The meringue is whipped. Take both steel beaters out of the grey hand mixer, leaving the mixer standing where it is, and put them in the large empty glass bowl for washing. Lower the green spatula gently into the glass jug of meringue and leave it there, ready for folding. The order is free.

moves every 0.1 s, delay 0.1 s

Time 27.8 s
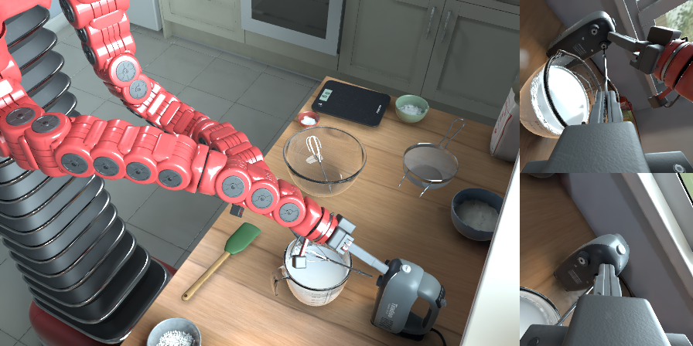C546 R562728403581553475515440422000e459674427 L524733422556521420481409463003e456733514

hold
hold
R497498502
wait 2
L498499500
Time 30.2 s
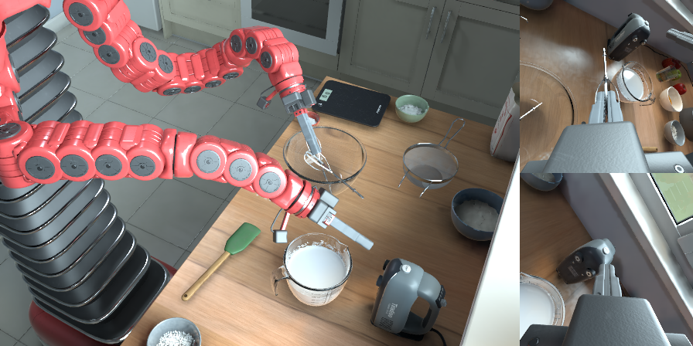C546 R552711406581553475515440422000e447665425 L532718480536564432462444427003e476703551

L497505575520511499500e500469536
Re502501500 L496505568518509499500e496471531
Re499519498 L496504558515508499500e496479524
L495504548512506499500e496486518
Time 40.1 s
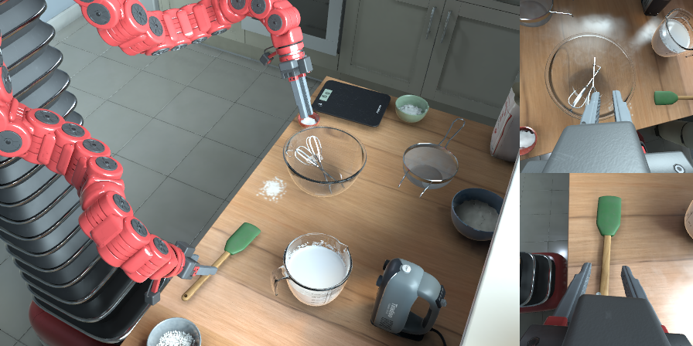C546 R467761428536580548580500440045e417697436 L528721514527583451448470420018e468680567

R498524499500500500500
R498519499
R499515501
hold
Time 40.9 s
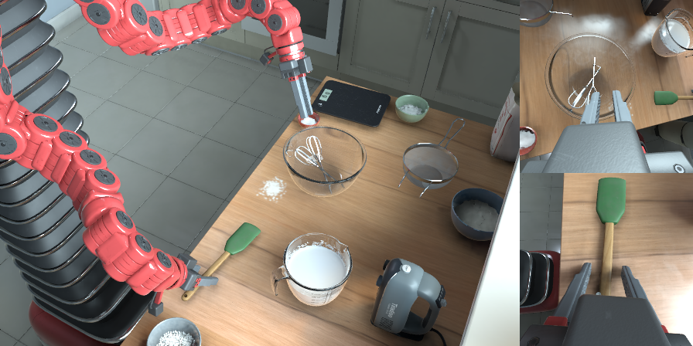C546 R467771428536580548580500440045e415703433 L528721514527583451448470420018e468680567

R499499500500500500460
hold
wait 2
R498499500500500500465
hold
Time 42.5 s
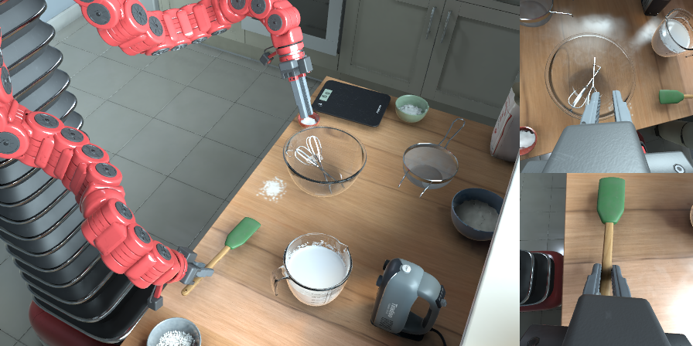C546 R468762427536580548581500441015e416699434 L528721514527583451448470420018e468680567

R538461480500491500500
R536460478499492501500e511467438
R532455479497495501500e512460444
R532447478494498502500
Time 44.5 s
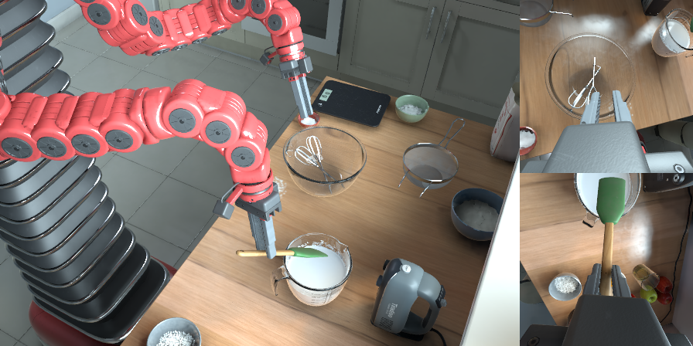C546 R502709400514597480571476434015e443642419 L529721514527583451448470420018e467680567

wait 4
R498499501
hold
hold
hold
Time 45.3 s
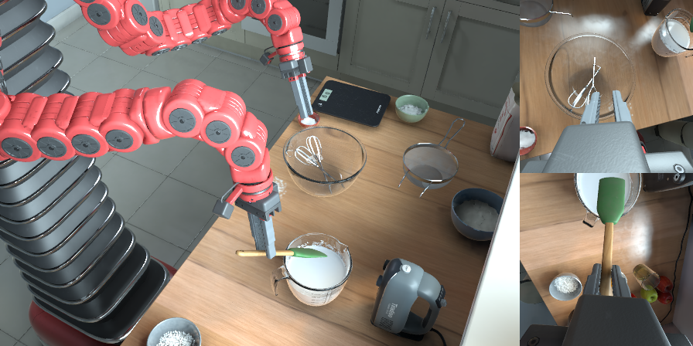C546 R502709400514597480571476434015e443642420 L528721514527583451448470420018e467680567

R500504502499500501500
R503509503
R505515505498500503500
R507519506497500503500
R508522508497500504500
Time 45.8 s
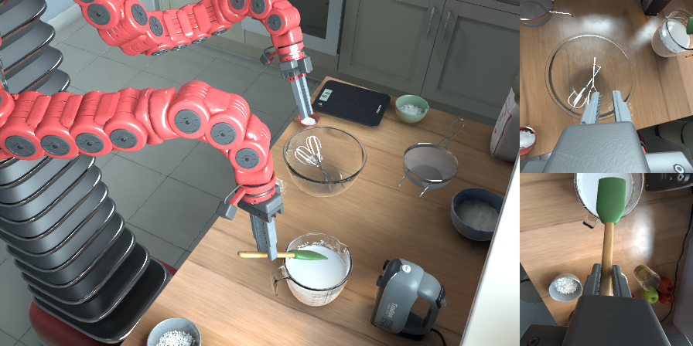C546 R503712400512597479571477434016e445643421 L528721514527583451448470420018e467680567

R508523507497500504500
R508522507497500503500
R508521507497500503500
R506519506
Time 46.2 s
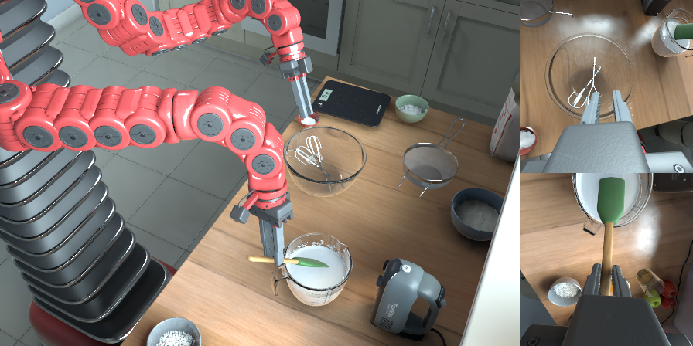C546 R506720403507597475573478435015e452645425 L529721514527583451448470420018e467680567

R506517505498500502500
R506515504498500501500
R505515504498500502500
R504515504498500502500
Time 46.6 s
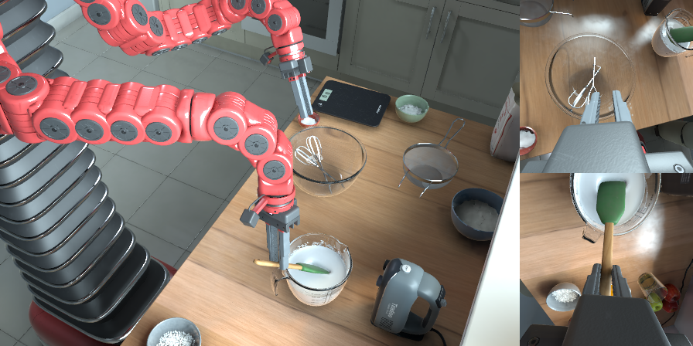C546 R509726405504596473573479435016e457647429 L529721514527583451448470420018e467680567

R503515504498499502500
R502514504
R501512503498500502525
R500508502
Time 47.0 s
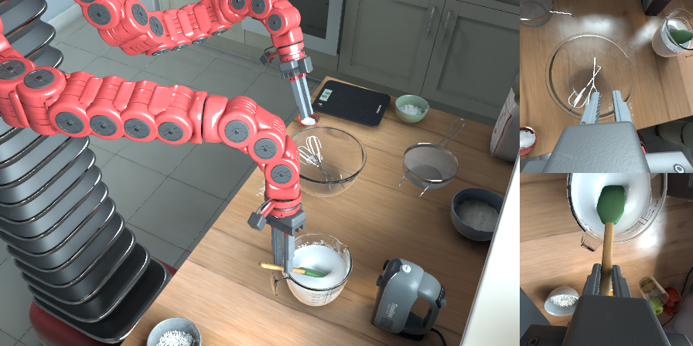C546 R511731406502596472574479436016e461651433 L529721514527583451448470420018e467680567

hold
hold
R497498500
hold
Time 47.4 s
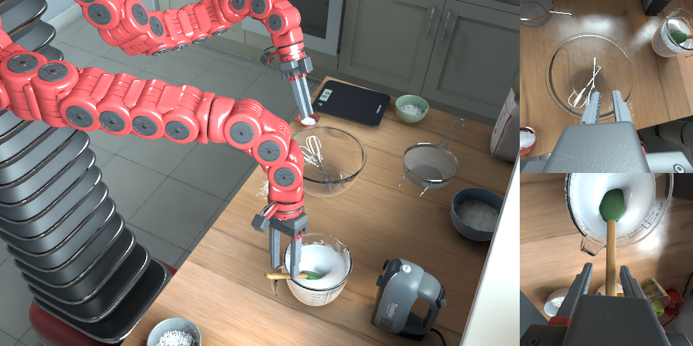C546 R511734406501596470574480436040e463654437 L529721514527583451448470420018e467680567

hold
hold
hold
hold
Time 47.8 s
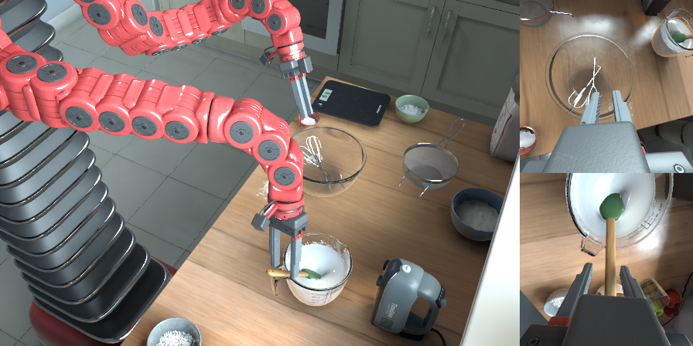C546 R511734407501595470574479436040e463654437 L529721514527583451448470420018e467680567

hold
hold
hold
R497493502
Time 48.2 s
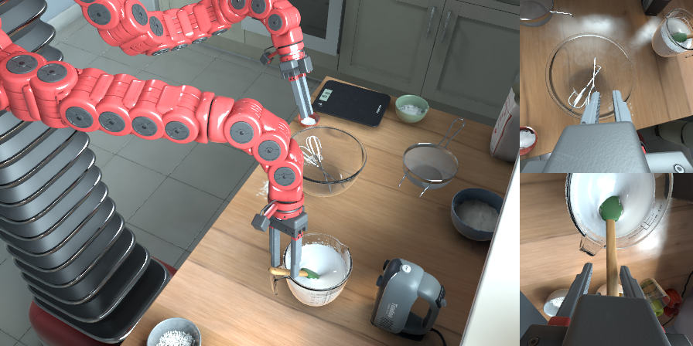C546 R511734407501595470574479436041e463654437 L529721514527583451448470420018e467680567

R497486504
R496474506
R494463508
R492452506e492475494
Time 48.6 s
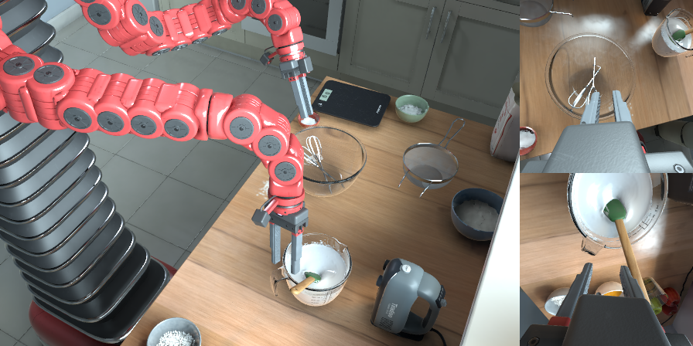C546 R512730408501595470574479436040e463651436 L529721514527583451448470420018e467680567

R491444503501500500500e491466493
R489443499e492456490
R489445497
R490457496
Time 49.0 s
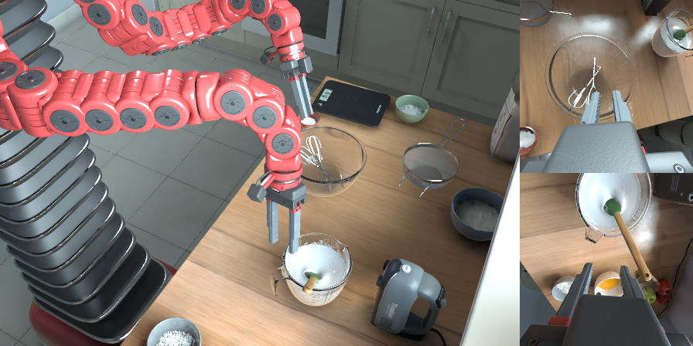C546 R510714409502595470574479436040e459641434 L529721514527583451448470420018e467680567

R492469497
R494483498
hold
hold
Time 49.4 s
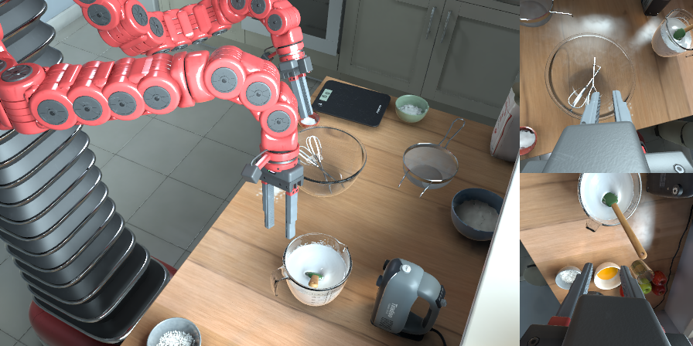C546 R508702408502596471574479436040e457633432 L528721514527583451448470420018e468681567

R498498500
hold
hold
hold
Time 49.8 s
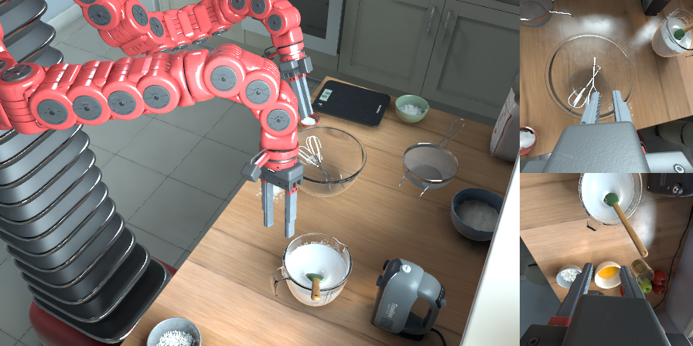C546 R508702408501596471574479436040e457632432 L529721514527583451448470420018e468680567

hold
hold
R498498499
hold
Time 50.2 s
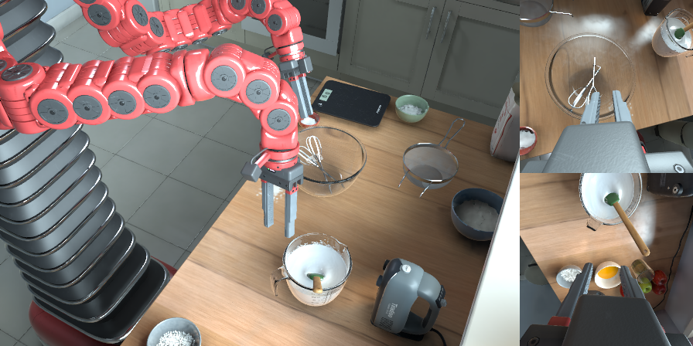C546 R508702408501596471574480436040e457632432 L529721514527583451448470420018e468680567

hold
hold
hold
hold
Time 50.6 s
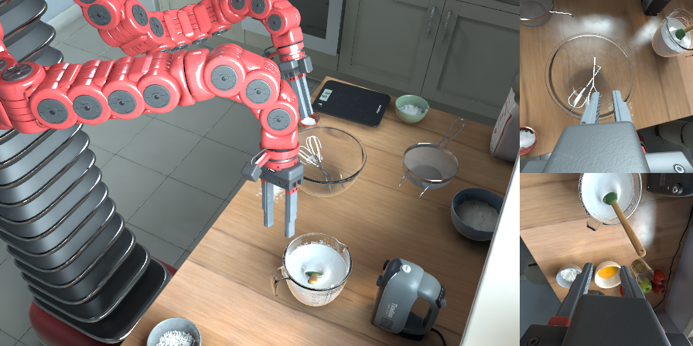C546 R508702408501596471574480436040e457632432 L529721514527583451448470420018e468680567

hold
hold
hold
hold
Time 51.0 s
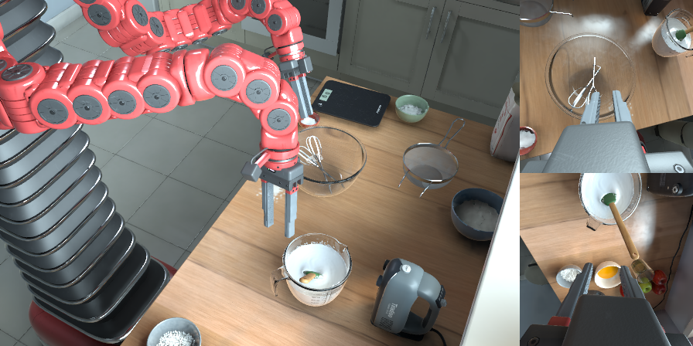C546 R508702408501596471574480436040e457632432 L529721514527583451448470420018e468680567

hold
hold
hold
hold
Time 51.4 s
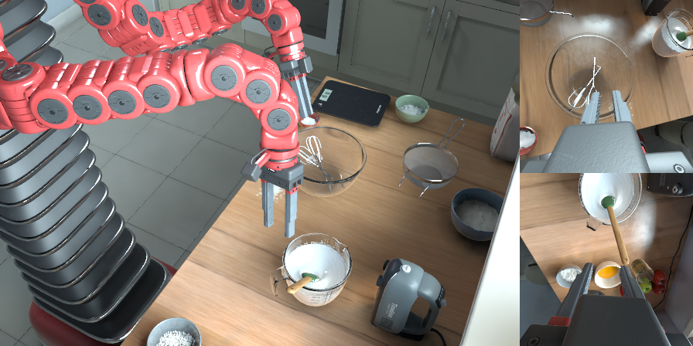C546 R508702408501596471574480436040e457632432 L529721514527583451448470420018e468680567

hold
hold
hold
hold
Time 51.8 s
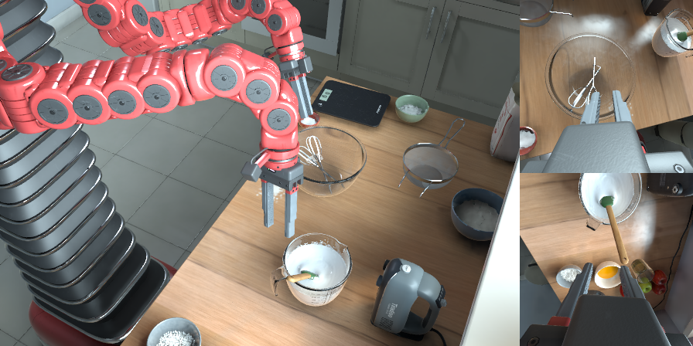C546 R508702408501596471574480436040e457632432 L529721514527583451448470420018e468680567

hold
hold
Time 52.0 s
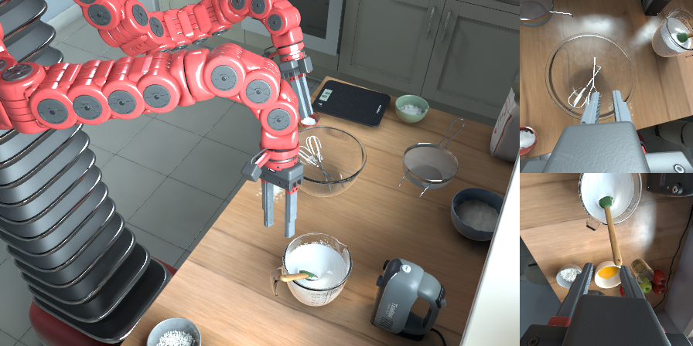C546 R508702408501596471574480436040e457632432 L529721514527583451448470420018e468680567

hold
hold
hold
hold
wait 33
done
